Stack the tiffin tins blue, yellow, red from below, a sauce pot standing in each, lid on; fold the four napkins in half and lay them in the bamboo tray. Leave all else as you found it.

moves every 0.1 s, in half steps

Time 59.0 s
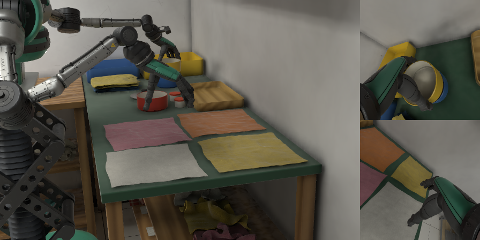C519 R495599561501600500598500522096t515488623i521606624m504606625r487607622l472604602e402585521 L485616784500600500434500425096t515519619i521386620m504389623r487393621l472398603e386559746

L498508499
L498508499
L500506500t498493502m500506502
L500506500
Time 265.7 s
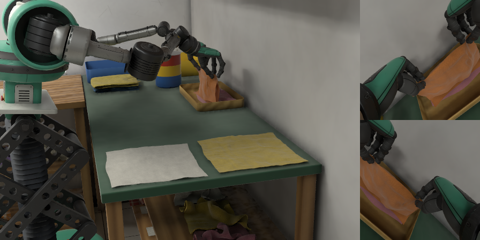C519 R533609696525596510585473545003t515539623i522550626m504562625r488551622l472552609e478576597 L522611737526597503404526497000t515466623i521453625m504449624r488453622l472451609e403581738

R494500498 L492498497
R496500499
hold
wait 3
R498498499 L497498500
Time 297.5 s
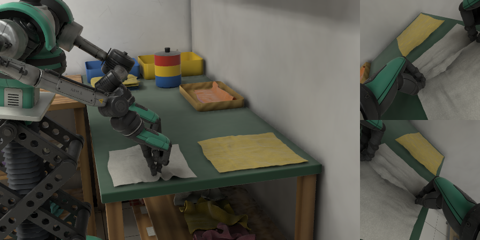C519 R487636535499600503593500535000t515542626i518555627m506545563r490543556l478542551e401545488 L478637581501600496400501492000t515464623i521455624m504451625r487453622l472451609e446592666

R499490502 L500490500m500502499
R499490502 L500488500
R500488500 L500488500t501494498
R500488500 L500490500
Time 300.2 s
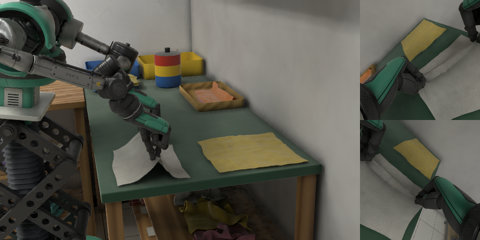C519 R486625535498600503594500535000t515542626i518554627m506545563r490543556l478542551e397541488 L478626581501600496400501492000t515463623i521455624m504451625r487453622l472451609e450585666

R500474503501500496500 L500474503e512476501
R500468503 L500468503501502496500e518462503
R500464503500500497500 L503464502501502496500e518464503
R500464503502502497500 L503464502e514464500
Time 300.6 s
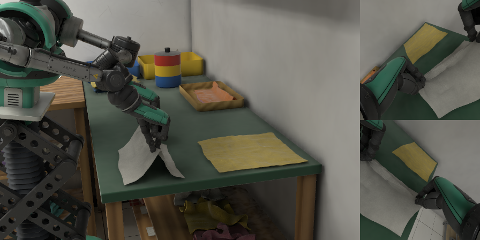C519 R487619536501600503594498535000t515542626i518554626m506545563r490543556l478542551e395538489 L479620581504600497400503493000t515463623i521455624m504451625r487453622l472451609e453579666

R502464504502502497500 L502464504502500497500e515460503
R504466505501500496500 L504464505501502496500e512464504
R505468506501500496500 L507468507501502496500e509474509
R509468509502502494500 L510470510501502496500e509470509
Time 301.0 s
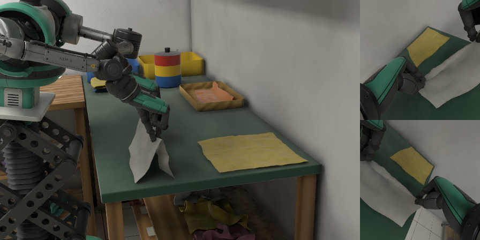C519 R488612537504600504594495535000t515541626i518554626m506545563r490543556l478542551e392537489 L480613582506600498400506493000t514463623i521455624m504451625r487453622l472451609e455572667

R509470511502502494500 L514470512502502494500e509460511
R508472513502502494500 L515472513502502494500e508464513
R512472514500502493500 L517472514500502493500
R514474515500502493500 L516474516500502493500
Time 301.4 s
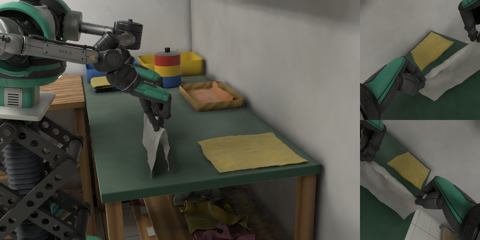C519 R490605539509599505594490533000t515541626i518553626m506545563r490543556l478542551e392536489 L483607585510599498401510495000t514463623i521455624m504451625r487453622l472451609e457566670

R514476518500502493500 L517474517501502491500
R514476518502504494500 L517476517502502494500
R513478519502504494500 L519478518502502494500
R513480519502502494500 L519480521502502494500
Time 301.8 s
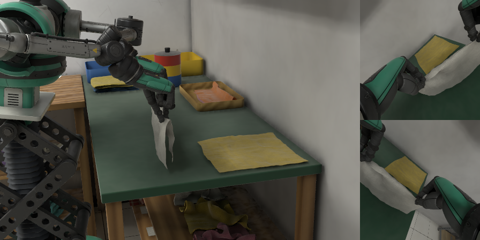C519 R493601543513599506594485531000t515541626i518553626m506545563r490543556l478542551e393538489 L487602589515599499401515497000t514463623i521455624m504451625r487453622l472451609e457563674

R514482522502502494500 L518482523502504494500
R514484522501502496500 L519484526501504496500
R514488525499504494500 L519488526501502496500
R515490528 L518490527501502496500
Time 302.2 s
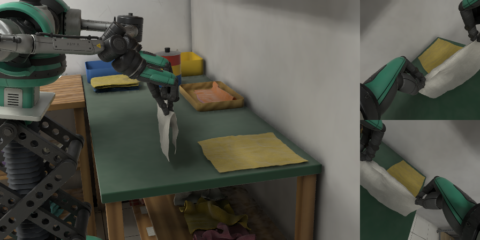C519 R496597548517598506594482529000t514541626i518553626m506545563r490543556l478542551e397541488 L491599594519598499402519499000t514463623i521455624m504451625r487453622l472451609e457561679

R514492529501502496500 L519492528501502496500
R515492528501502496500 L519492528500502497500e496490534
R514492529501502496500 L519494528500504497500e496488534
R514492529500504497500 L518492530501504496500
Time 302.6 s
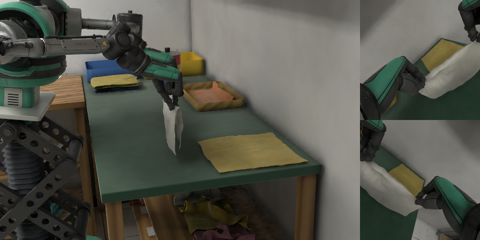C519 R499596553520598506594479527000t514541626i518553626m506545563r490543556l478542551e402545488 L495597599521598499402521501000t514463623i521455624m504451625r487453622l472451609e456560686

R514494529500504497500 L520494531
R514492529 L519492528501502496500
R514492529501502496500 L519492528e491510530
R515492528501502496500 L518492530500502497500
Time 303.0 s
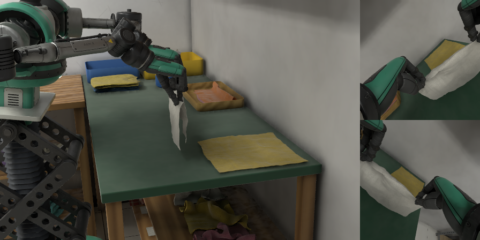C519 R502594559522597506594477525000t514541626i518553626m506545563r490543556l478542551e409551489 L499596605524597499403524503000t514463623i521455624m504451625r487453622l472451609e455560692

R513494526501502496500 L516494526500502497500
R511494523 L515494523501502496500
R507496515501502498500 L511496515
R505496511 L506496512501502498500
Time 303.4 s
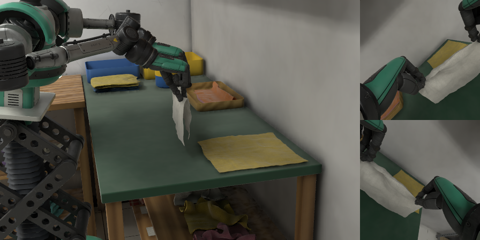C519 R505593564524597506594475524000t514541626i518553626m506545563r490543556l478542551e414555490 L502595610526597499404526504000t514463623i521455624m504451625r487453622l472451609e453560697

L503498507
hold
R500500500 L500500500
hold
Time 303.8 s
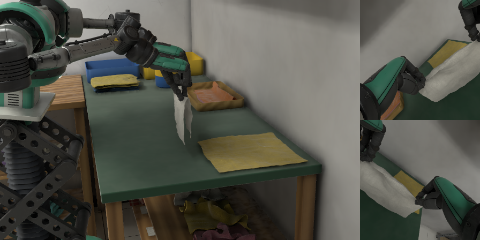C519 R505593565525597506594474524000t514541626i518553626m506545563r490543556l478542551e415555490 L503595611526596499404526505000t514463623i521455624m504451625r487453622l472451609e453560698

hold
hold
hold
hold
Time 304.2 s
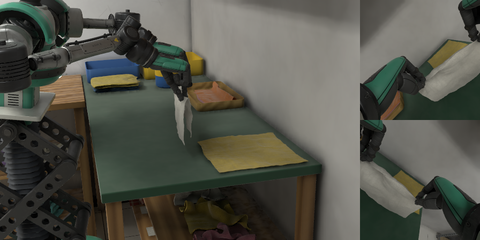C519 R505593565525597506594475524000t514541626i518553626m506545563r490543556l478542551e415555490 L503595611526596499404526505000t514463623i521455624m504451625r487453622l472451609e453560697

hold
hold
B500501501
B500503510
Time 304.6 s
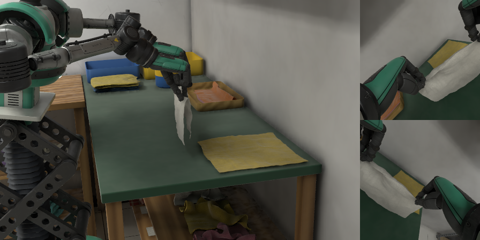C519 R505593565525597506594475524000t514541626i518553626m506545563r490543556l478542551e415555490 L503595611526596499404526505000t514463623i521455624m504451625r487453622l472451609e453560698

B501507526
B501511544
B501514558
B501516566
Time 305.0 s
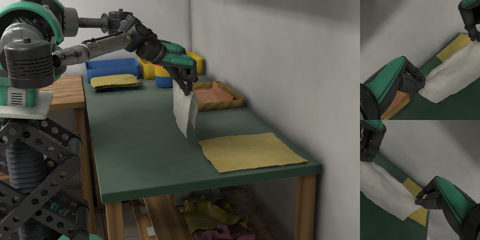C519 R510593583524597509591475534000t514541626i518553626m506545563r490543556l478542551e429555499 L502595629526597502404526494000t514463623i521455624m504451625r487453622l472451609e443560709

B501517567
B501515560
B501512548
B501508532
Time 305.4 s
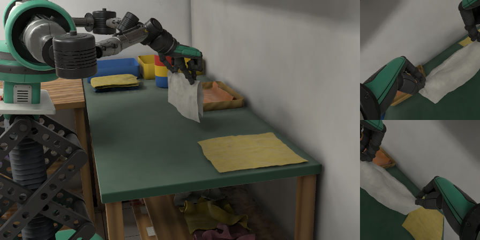C519 R513593614522597513583475549000t514541626i518552626m506545563r490543556l478542551e448555516 L497595657526596506406526477000t514463623i521455624m504451625r487453622l472451609e425560726

B500503514
hold
hold
hold
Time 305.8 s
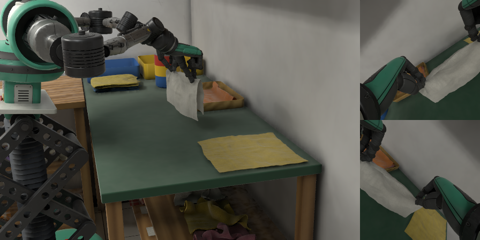C519 R513593617522597514582474551000t514541626i518552626m506545563r490543556l478542551e450555518 L496594660525596507407526475000t514463623i521455624m504451625r487453622l472451609e422560727

hold
hold
hold
hold
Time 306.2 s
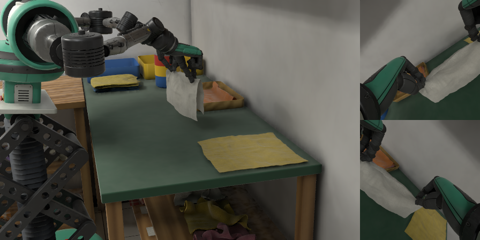C519 R513593617522597514582475551000t514541626i518552626m506545563r490543556l478542551e450555518 L496595660525596507407526475000t514463623i521455624m504451625r487453622l472451609e422560727

R500498510 L503498510
R503498524500502500500 L504498525500502500500
R505498541500504500500 L509500543500504500500
R507500552500504497500 L513500554500504497500
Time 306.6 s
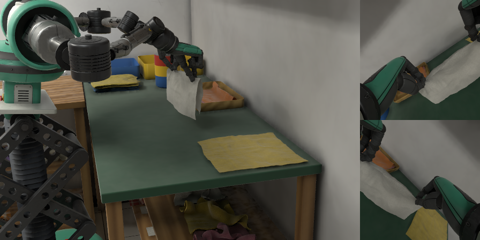C519 R514593621522597513583475550000t514541626i518552626m506545563r490543556l478542551e454559522 L497594665525596507406526477000t514463623i521455624m504451625r487453622l472451609e420560731

R507500556500504497500 L516498558500504497500
R507500556500504497500 L513498558
R507498556500504497500 L513498558501504498500
R507498556500504500500 L514498559501504498500e468490528
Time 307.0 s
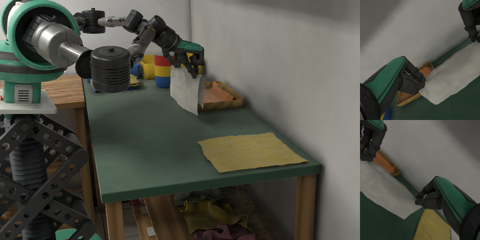C519 R515593633524596513584473548000t514541626i518552626m506545563r490543556l478542551e464568533 L500594677527596506406528479000t514463623i521455624m504451625r487453622l472451609e413561737

R507498556500504500500 L514498559501504498500
R508498555500504497500 L513498558498504499500
R508500555500504497500 L514498556500504497500
R507498556501506498500 L514498556501504498500
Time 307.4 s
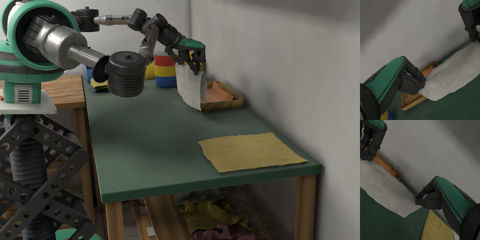C519 R517593644524596512585473545000t514541626i518552626m506545563r490543556l478542551e471573545 L503594689528596505406529482000t514463623i521455624m504451625r487453622l472451609e406559743

R507498556501506498500 L514498556501504498500
R507500556500504497500e523506558 L513498558
R510500556500504497500 L514500559501504498500
R510498556 L516498558
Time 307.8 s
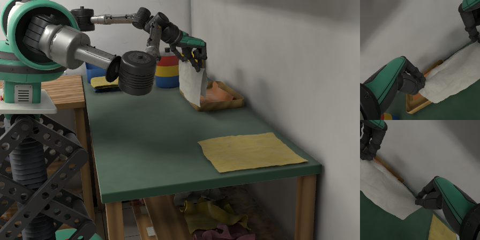C519 R519593656526596511586472542000t514541626i518552626m506545563r490543556l478542551e476575558 L506594701529596505406530485000t514463623i521455624m504451625r487453622l472451609e400559746

R510500556501502498500 L516500558500504497500
R510498556501502498500 L516498558
R512498555501504498500 L514500556
R512500555 L514498556501502498500e488490506
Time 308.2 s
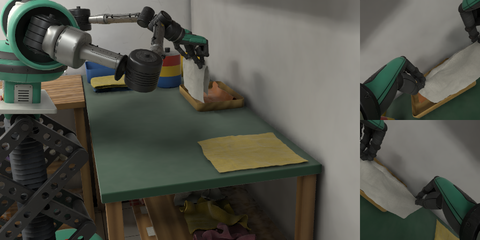C519 R521592668527596511587471540000t514541626i518552626m506545563r490543556l478542551e479576570 L510594713530595504406530486000t514463623i521455624m504451625r487453622l472451609e397559748

R512500555500502497500 L517500556
R512498555501502496500 L517498556500502497500
R514500556 L516500558
R514500556 L516498558501502498500
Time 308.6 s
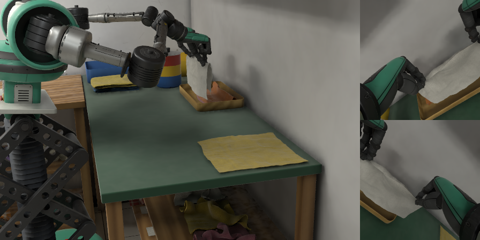C519 R524593680528595510587470539000t514541626i518552626m506545563r490543556l478542551e479576582 L513594725531595504406531488000t514463623i521455624m504451625r487453622l472451609e395558749

R514498556502502497500 L517498556501502498500
R513498554e499488550 L515498555
R510500549 L514500549501500498500
R510498541 L513498541502502497500
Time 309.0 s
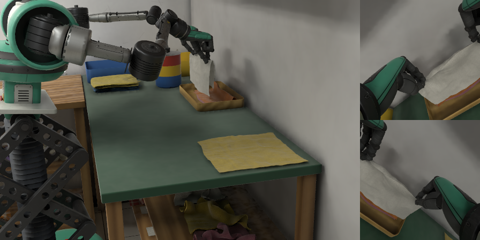C519 R527593691529595510587469538000t514541626i518552626m506545563r490543556l478542551e479574593 L516594736532595504406532489000t514463623i521455624m504451625r487453622l472451609e395558749

R507498532 L510498531
R505498521501502498500 L505498523
R502500511
R500500503 L500498503
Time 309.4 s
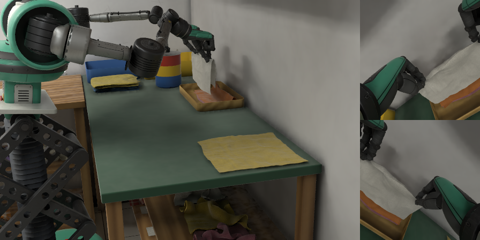C519 R528593696530595510587468537000t514541626i518552626m506545563r490543556l478542551e478573598 L518594741533594504406533490000t514463623i521455624m504451625r487453622l472451609e395558748

hold
hold
hold
hold
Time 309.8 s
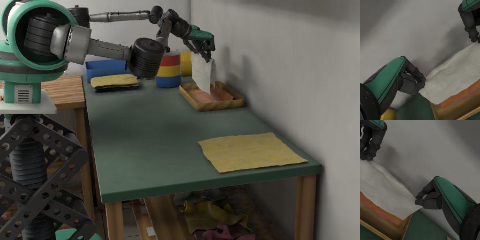C519 R528593696530595511587468537000t514541626i518552626m506545563r490543556l478542551e478573598 L518594741533594505406533490000t514463623i521455624m504451625r487453622l472451609e395558748

L498500499
L500500497
hold
hold
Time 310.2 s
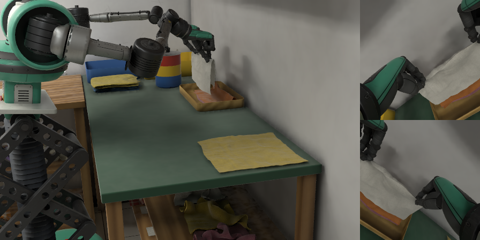C519 R528593696530595511587468537000t514541626i518552626m506545563r490543556l478542551e478573598 L518594741533594505406533490000t514463623i521455624m504451625r487453622l472451609e395558748

hold
hold
hold
R507500500 L506500502
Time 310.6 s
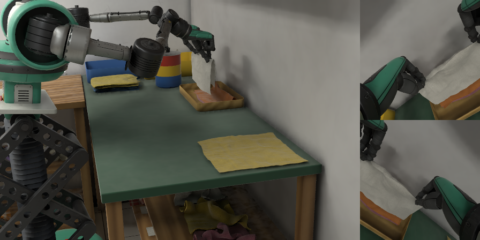C519 R528593696530595511587468537000t514541626i518552626m506545563r490543556l478542551e478573598 L518594741533594505406533490000t514463623i521455624m504451625r487453622l472451609e395558748

R516500502501498498500 L513500502
R526500501 L525500503500500497500
R533502502500500497500 L532502503
R537502504501500496500 L535504503500498497500e530496485
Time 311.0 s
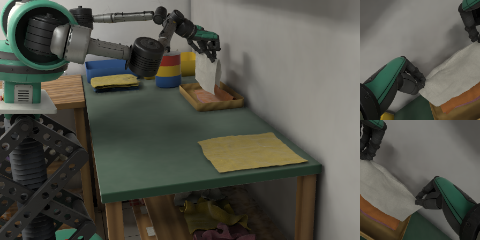C519 R534593696531594511587467538000t514541626i518552626m506545563r490543556l478542551e478573599 L523594741534594504407534490000t514463623i521455624m504451625r487453622l472451609e399559746

R535502505 L535502503
R535500505502498497500 L535500505502498497500
R535500505 L534502504
R537502504501500496500 L534504504501500496500
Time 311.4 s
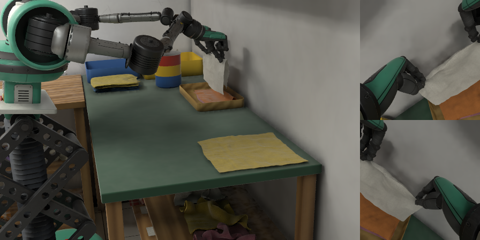C519 R542594697533594512586465538000t514541626i518552626m506545563r490543556l478542551e478572601 L531595742536593505407536489000t514463623i521455624m504451625r487453622l472451609e406558743

R535504503501500496500 L534504504
R533508506 L534508504
R531510505 L531510505501498498500
R525514503 L525514506
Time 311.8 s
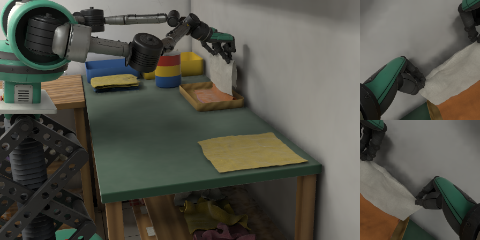C519 R549596698534593512585464538000t514541626i518552626m506545563r490543556l478542551e477571605 L538597744537593506408537489000t514463623i521455624m504451625r487453622l472451609e412559738

R519516504501500498500 L519516504
R515514503 L515514503
R510510503 L510510503
R504508501 L504508501
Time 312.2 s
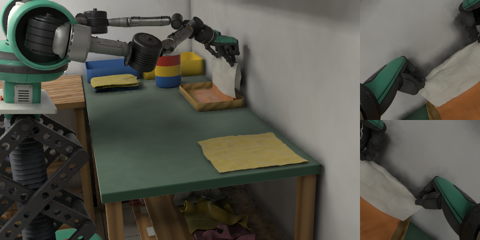C519 R552598699534593512585464538000t514541626i518552626m506545563r490543556l478542551e476571607 L541600744537593506408537488000t514463623i521455624m504451625r487453622l472451609e416561734

R497512500 L498512499
R494518498e502502494 L494518498
R492522497499500502500 L491522499499500502500
R488520496 L488520496
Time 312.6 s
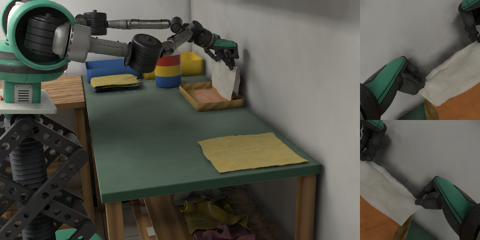C519 R550602699534593512585464539000t514541626i518552626m506545563r490543556l478542551e476571606 L539604744537593505408537488000t514463623i521455624m504451625r487453622l472451609e416562734

R483522496499500504500 L485520497499500502500
R482520494 L483520496500500503500
R482516494 L481518496
R480518493499500502500 L480516493498500503500
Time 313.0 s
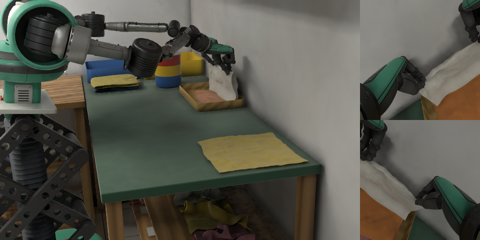C519 R547606698533594512585465539000t514541626i518552626m506545563r490543556l478542551e476574604 L536608743535593505407536488000t514463623i521455624m504451625r487453622l472451609e413564737

R479518495499500504500 L479518495498500503500
R479518495 L479518495
R481518496499500504500 L479518495500500503500e485498511
R482518494 L481516496499500504500
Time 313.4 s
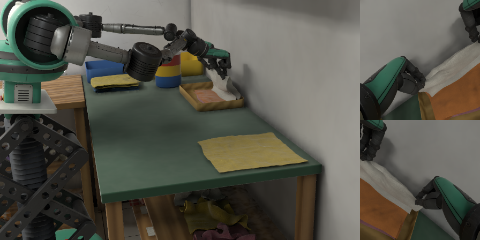C519 R543610697530595511586468539000t514541626i518552626m506545563r490543556l478542551e476577602 L532612742533594505407534488000t514463623i521455624m504451625r487453622l472451609e409565739

R480516493498500503500 L482516494
R480518493 L479520495499500504500
R481518496500500503500 L481518496
R481518496499500504500 L482518494498500503500
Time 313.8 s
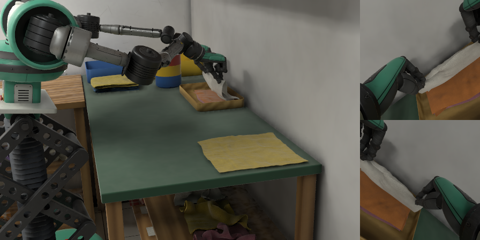C519 R538614696528595511587470539000t514541626i518552626m506545563r490543556l478542551e475579600 L528616741531595504406531488000t514463623i521455624m504451625r487453622l472451609e406565741

R482518494 L482520494498502503500
R482518494498500503500 L482518494499500504500
R482520494499500504500 L482518494499500504500
R481520496499500504500 L482518494499500504500
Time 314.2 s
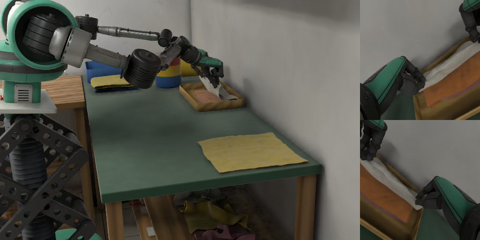C519 R535618695526596510588473539000t514541626i518552626m506545563r490543556l478542551e475581598 L524620740528596503405528488000t514463623i521455624m504451625r487453622l472451609e404567742

R481520496499500504500 L481520496499500504500
R482518494499500504500 L482520494499500504500
R483518496499500504500 L482520497499500504500
R483518496499500504500 L483518496499500504500
